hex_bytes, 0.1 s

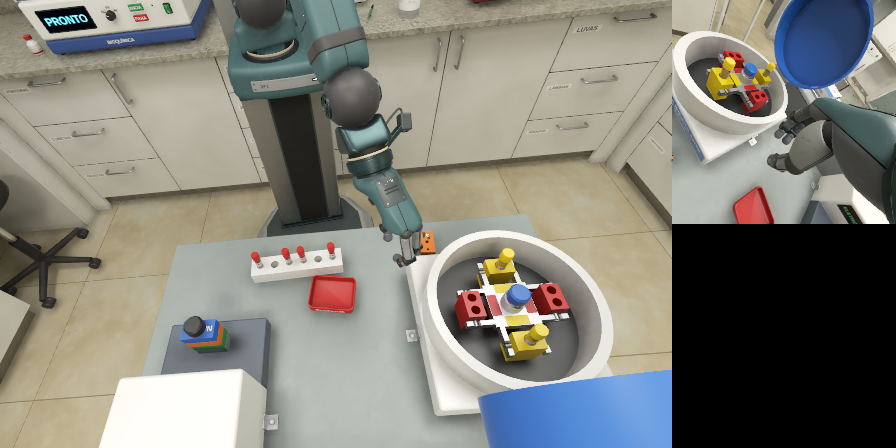R 58 465 299, -2 100 -2, 43 -1 -90, 26, tips 15 26 125, 24 67 126, 6 67 125. Base. Camera 669, -7 80 60, 100 8 0

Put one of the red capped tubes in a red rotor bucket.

78A72B89C802800842B9E800800800800800800800800800800800800
